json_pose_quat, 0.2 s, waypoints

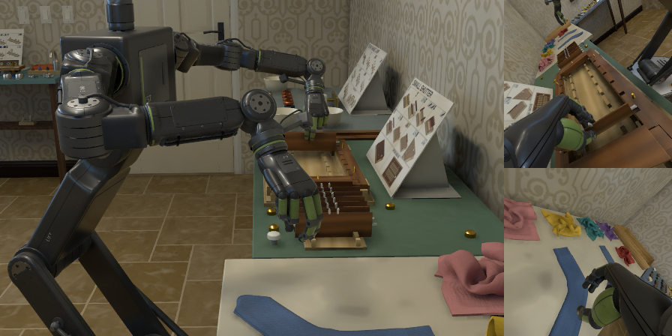R 537 -398 156, 0 0 -100, 77 -64 0, 32, tips 15 24 124, 24 70 125, 6 70 125, -10 40 67, -21 39 59. L 384 546 78, -6 2 -100, -29 96 4, 4, tips 15 -38 125, 24 -56 126, 7 -57 125, -10 -43 56, -22 -42 50. Base. Camera 737 -1396 588, -26 92 -30, 96 27 -2
{"right": {"position": [0.537, -0.398, 0.156], "rotation": [0.002, 0.906, 0.424, -0.001], "gripper": 0.032, "thumb": [0.015, 0.024, 0.124], "index": [0.024, 0.070, 0.125], "middle": [0.006, 0.070, 0.125], "ring": [-0.010, 0.040, 0.067], "little": [-0.021, 0.039, 0.059]}, "left": {"position": [0.384, 0.546, 0.078], "rotation": [0.029, 0.146, -0.989, -0.015], "gripper": 0.004, "thumb": [0.015, -0.038, 0.125], "index": [0.024, -0.056, 0.126], "middle": [0.007, -0.057, 0.125], "ring": [-0.010, -0.043, 0.056], "little": [-0.022, -0.042, 0.050]}, "base": [0.000, 0.000, 0.000]}

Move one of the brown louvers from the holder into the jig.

{"left": {"position": [0.383, 0.546, 0.074], "gripper": 0.000, "thumb": [0.019, -0.057, 0.118], "index": [0.021, -0.045, 0.122], "middle": [0.006, -0.049, 0.122], "ring": [-0.010, -0.044, 0.055], "little": [-0.021, -0.041, 0.051]}}
